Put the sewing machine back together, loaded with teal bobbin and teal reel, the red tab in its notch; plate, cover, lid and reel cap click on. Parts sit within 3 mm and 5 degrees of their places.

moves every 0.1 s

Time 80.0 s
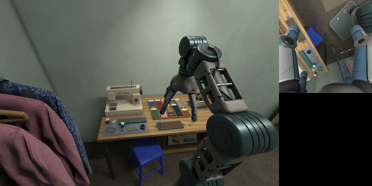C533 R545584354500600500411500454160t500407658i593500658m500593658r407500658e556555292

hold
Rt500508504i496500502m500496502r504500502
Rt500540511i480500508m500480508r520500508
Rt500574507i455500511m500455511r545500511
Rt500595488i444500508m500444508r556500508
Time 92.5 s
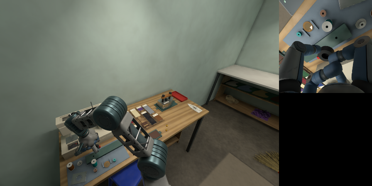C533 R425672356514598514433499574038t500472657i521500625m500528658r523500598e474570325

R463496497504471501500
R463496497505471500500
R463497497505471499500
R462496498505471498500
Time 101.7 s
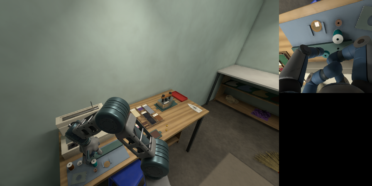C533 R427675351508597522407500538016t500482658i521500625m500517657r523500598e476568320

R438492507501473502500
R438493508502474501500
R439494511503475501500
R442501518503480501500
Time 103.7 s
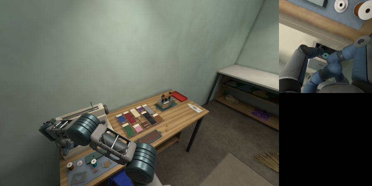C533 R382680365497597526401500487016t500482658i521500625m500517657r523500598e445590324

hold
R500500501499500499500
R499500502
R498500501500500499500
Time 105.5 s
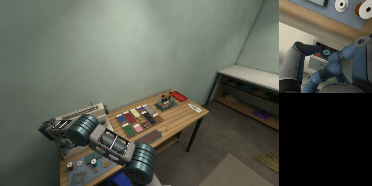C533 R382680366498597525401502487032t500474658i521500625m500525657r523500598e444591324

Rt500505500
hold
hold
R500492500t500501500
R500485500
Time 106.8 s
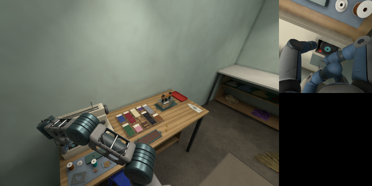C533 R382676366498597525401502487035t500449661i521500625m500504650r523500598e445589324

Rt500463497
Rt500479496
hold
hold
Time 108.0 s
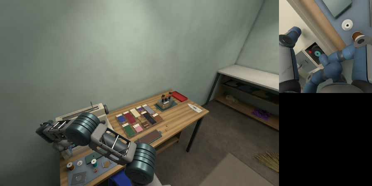C533 R384679357499598522426514435062t500411658i521500625m500492642r523500598e446586321

R503504484498471493500
R504504485498471494500
R504504485498470494500
R504504485498470494500e504500498
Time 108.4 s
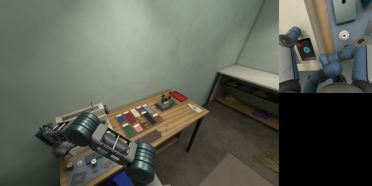C533 R385680350499598519462517409062t500411658i521500625m500492642r523500598e447585320

R503505485499471494500
R503506486499474495500
R503507488498479496500
R502507493499487498500
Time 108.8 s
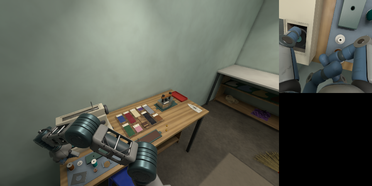C533 R387683344499599517500517401062t500411658i521500625m500492642r523500598e448585318

R501507498
R500504500
hold
hold
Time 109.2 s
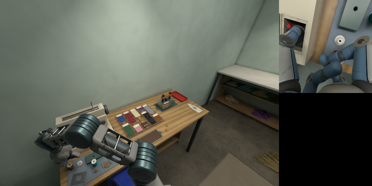C533 R387685344499599517505517401062t500411657i521500625m500492642r523500598e448585318

hold
hold
R500501500
Rt500500501
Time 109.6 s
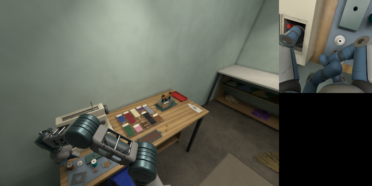C533 R387685344499599517504517401062t500410657i521500625m500492642r523500598e448585318

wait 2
R500501500t500501500
Rt500502499
hold
R500501500t500503499
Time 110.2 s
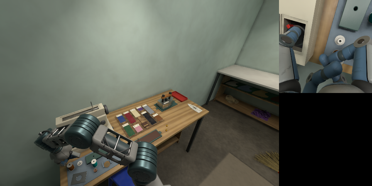C533 R387685344499599517504517402062t500411657i521500625m500492642r523500598e448585318

Rt500502500
hold
Rt500500502
R500501500t500500503
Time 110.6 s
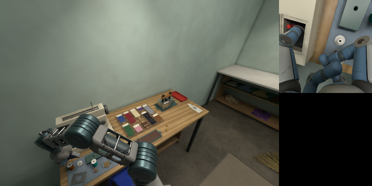C533 R387685344499599517504517402062t500411657i521500625m500492642r523500598e448586318

Rt500499503
hold
Rt500501500
R501503501t500503498
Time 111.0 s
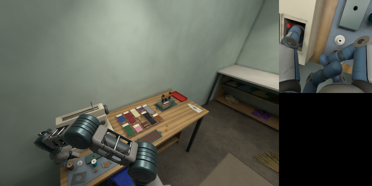C533 R387685344499598518504518402063t500410659i521500625m500492642r523500598e448585318

Rt500496494
Rt500496493
R500501501t500501495
R500500502t500503501
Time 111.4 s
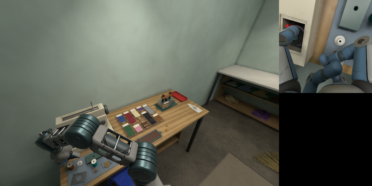C533 R387686344499599517504517401064t500409652i521500625m500492642r523500598e448586318

R500499503t500503504
Rt500501505
Rt500502505
Rt500503505
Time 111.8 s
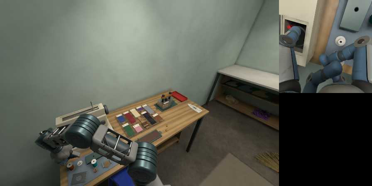C533 R387685345499599517504517402063t500410657i521500625m500492642r523500598e448586319

Rt500504504
Rt500504502
Rt500504499
Rt500496494
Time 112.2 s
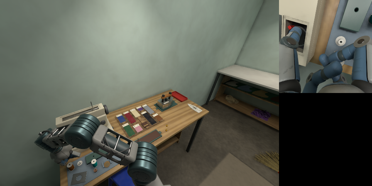C533 R387685345499598518504518402061t500411659i521500625m500492642r523500598e448585318

Rt500491491
Rt500497493
Rt500501499
R500499500t500504504
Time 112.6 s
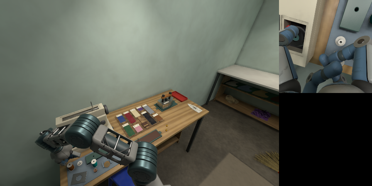C533 R387686344499599517504517401065t500407653i521500625m500492642r523500598e448586319

R500495500t500503505
R500492500t500503504
R501490500
R500492500
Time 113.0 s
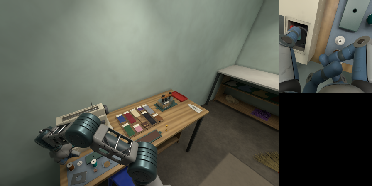C533 R387683344499599516504516401062t500410657i521500625m500492642r523500598e449584319

R500496500
hold
hold
R503499497499504500500
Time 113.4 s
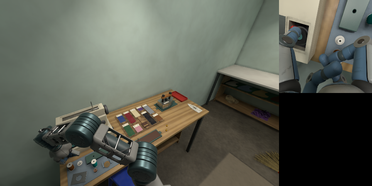C533 R387682344499599516504516401062t500411657i521500625m500492642r523500598e449584318

R506499493499510500500
R510499489499517500500
R513498485498522500500
R515498482498526500500
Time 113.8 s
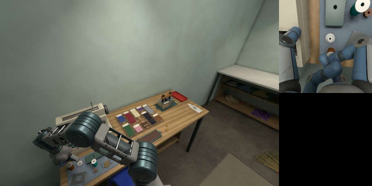C533 R392681339503599514477514404062t500411657i521500625m500492642r523500598e451582317

R516498481499528500500
R517499480499529499500
R517498480499530499500
R517498481499530499500
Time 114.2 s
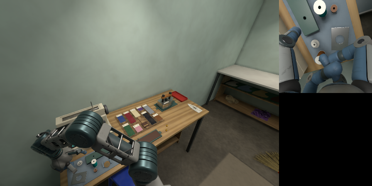C533 R399681331509599510439514422062t500411657i521500625m500492642r523500598e453578315

R516498481500530499500
R516499481501530498500e507498496
R516500480501529498500e506498496
R517505481501528498500
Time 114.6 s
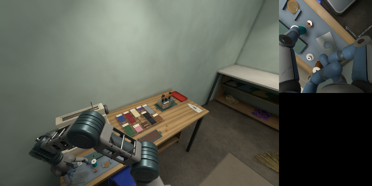C533 R406680322515599507412516455062t500411657i521500625m500492642r523500598e456576312

R515512483501527497500
R510521488501519498500
R506525494501511499500
R504517497
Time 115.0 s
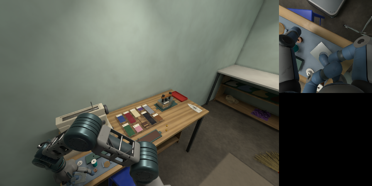C533 R410689318519598505404519478062t500411657i521500625m500491642r523500598e454578311

hold
R500500500
hold
Rt500518506m500510497r490500510
Rt500555509m500528484r465500524
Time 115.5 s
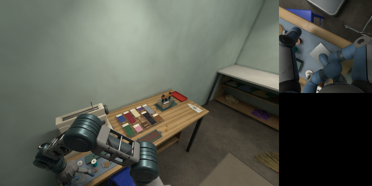C533 R410689318519598505404519478059t500415659i521500625m500493641r522500600e453579311

Rt500580500r461500525
Rr471500515
hold
Rm500504497r494500500
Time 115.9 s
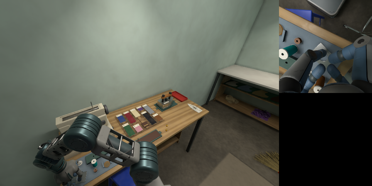C533 R410689318519598504404519478007t500493660i521500625m500519626r485500624e453579311

Rt500507497r494500501
hold
Rt500504499
Rt500492501m500491503
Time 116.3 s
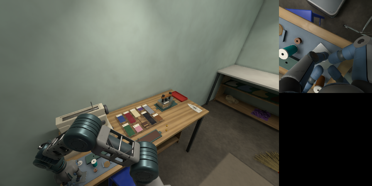C533 R410689318519598504404519478002t500500658i521500625m500521624r480500624e453578311

Rt500484500
Rt500484500m500491503
Rt500458509m500489499
Rt500451508m500489496
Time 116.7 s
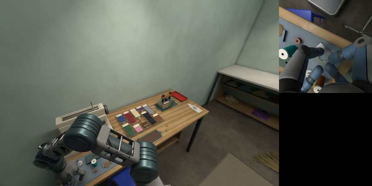C533 R410689318519598504404519478016t500475662i521500625m500510628r479500625e453578311

Rt500450502m500488494
Rt500450491m500488493
Rt500453484m500489492
Rt500460480m500489491
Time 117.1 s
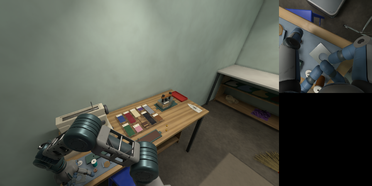C533 R410689318519598504404519478064t500414661i521500625m500497621r479500625e453578311

Rt500468478m500489490
Rt500480484m500490489
Rm500491489
Rt500497497m500491488
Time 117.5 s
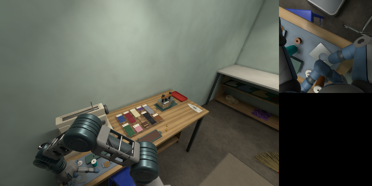C533 R410689318519598504404519478089t500375637i521500625m500483608r479500625e453578311

R500501500m500493491
R500510500
R500519499499501500500
R500524499
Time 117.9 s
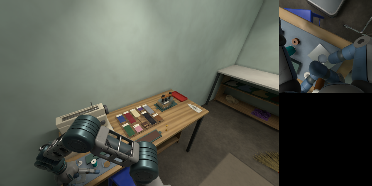C533 R410693317519598504404519479082t500375637i521500625m500476599r479500625e451581312

R500523499
R500518499
R500512500
R500506500
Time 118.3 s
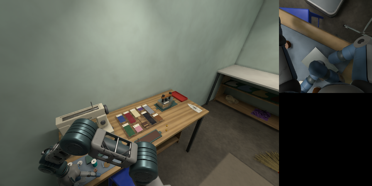C533 R410701317519598503404519479082t500375637i521500625m500476599r479500625e448585312

hold
hold
hold
Ri491500503r509500503
hold
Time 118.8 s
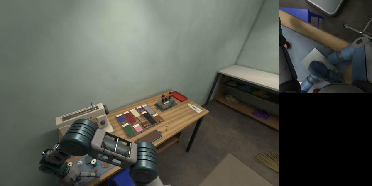C533 R410702317519598503404519479082t500375637i517500626m500476599r483500626e448585312

Ri491500503r509500503
Ri490500502r510500502
Ri490500502r510500502
Ri490500501r510500501
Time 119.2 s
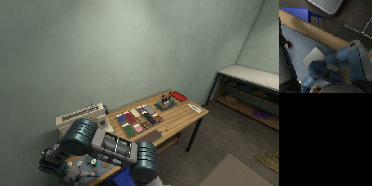C533 R410701317518598503404519479082t500375637i512500632m500476599r488500632e448585312

Ri490500501r510500501
Ri490500501r510500501
Ri490500501r510500501
Ri490500501r510500501
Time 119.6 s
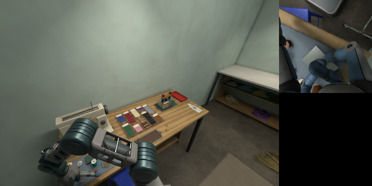C533 R409700317518598504404518479082t500375637i511500639m500476599r490500639e448584312

Ri490500501r510500501
hold
hold
R503511501
R503509501
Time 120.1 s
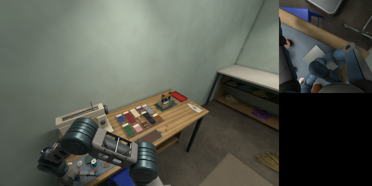C533 R409699317518598504404518479082t500375637i510500643m500476599r490500643e448584312

R503507501
R503506500
R503504500
R503501500
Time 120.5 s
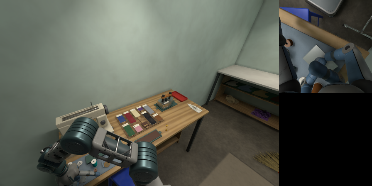C533 R409698317518598503404518479082t500375637i510500645m500476599r490500645e449583312

R503498501i490500495r510500495
R502493501i489500494r511500494
R501483500i487500492r513500492
R500474500r514500491
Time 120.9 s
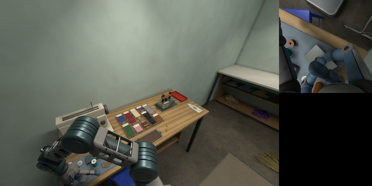C533 R410696317519598503404519479082t500375637i509500645m500476599r490500647e451581312

R498464503501499500500i488500493r516500490
R495459508502496501500r517500489
R490462518504491502500
R485469529506487503500
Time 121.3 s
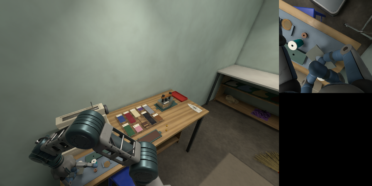C533 R408679321516598507405518473082t500375637i506500645m500476599r489500649e456574311

R480479538508484504500
R477488542510483504500
R476496544510484503500
R476501544508487502500
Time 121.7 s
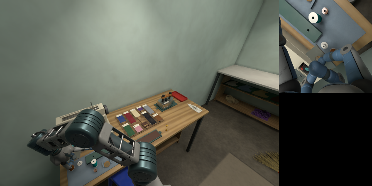C533 R399673339508597522413517454082t500375637i506500645m500476599r489500649e455575313

R477506541505492501500
R478509537504495501500
R481511531
R485510523
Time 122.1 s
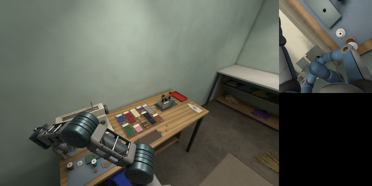C533 R390675353505596527417519447082t500375637i506500645m500476599r489500649e447582317

R492506513
hold
hold
R500500500
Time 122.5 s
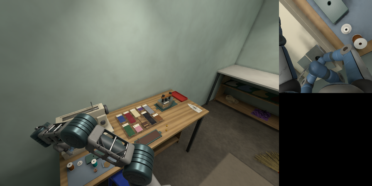C533 R387677357504596527417519447082t500375637i506500645m500476599r489500649e445585318

hold
hold
R499503502502499502500
R498505504505498504500
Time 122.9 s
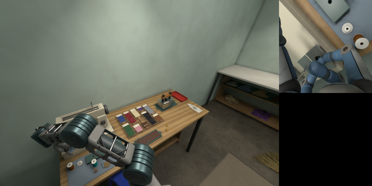C533 R387678358502596529417518447082t500375637i506500645m500476599r489500649e445585318

R497506506506498505500
R497506505506498505500
R498508504504498503500
R499507502502499502500
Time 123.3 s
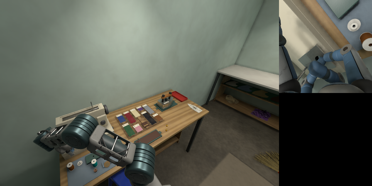C533 R386681360496593536418518446082t500375637i506500645m500476599r489500649e446585318

R500505501501499501500
hold
hold
hold
R500502500e501503501
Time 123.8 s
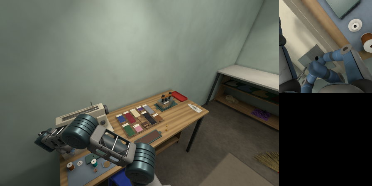C533 R386682360495593537418517445082t500375637i506500645m500476599r489500649e446585318

Re501506502
R500502500500500500500
hold
hold
Ri518500510r486500502
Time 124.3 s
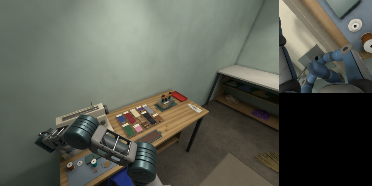C533 R385682360495593537418517446082t500375637i506500645m500476599r489500649e447586318

Ri523500511r487500501
Rr487500501
Ri524500511r492500502
R501504499i524500510r499500502
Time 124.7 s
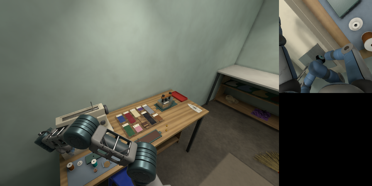C533 R385681361495593537418517446082t500375637i510500647m500476599r476500650e447586318

Ri524500510
Ri524500510r502500500
Ri524500510r502500500
hold
Ri524500509
hold
Ri524500509
R502505498i523500509
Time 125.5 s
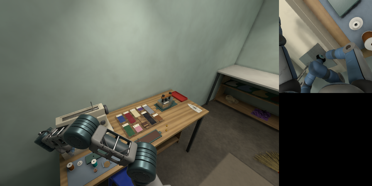C533 R385681361494593537418517446082t500375637i514500647m500476599r478500652e447586318

R503495498502500501500i521500509
R504485496502500504500i519500509
R507482491493501507500i512500507
R510484488484502508500i493500502r501500503
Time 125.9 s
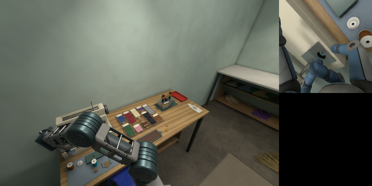C533 R386676359490593535417511446082t500375637i532500656m500476599r478500652e453581319

R509491492486501506500i489500502r503500503
Ri489500501r503500503
Ri491500500r501500503
hold
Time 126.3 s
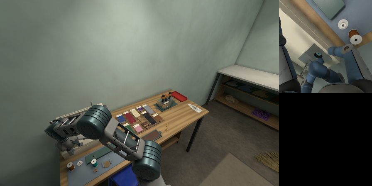C533 R388674356485596524416500446082t500375637i520500658m500476599r480500656e459577322

Ri496500500
hold
Rt500536523i501500481m500522518r501500480
Rt500579531i504500470m500544529r500500468
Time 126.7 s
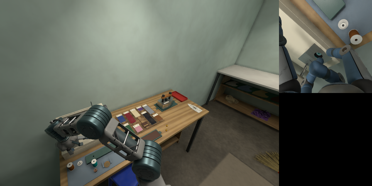C533 R388674356485596523416500446078t500383643i516500654m500480603r481500653e459578322

Rt500614516m500539521r499500475
Rt500584499i503500482m500525510r499500484
Rt500545491i502500493m500509501r498500494
Rt500515494i502500496m500505500r499500496
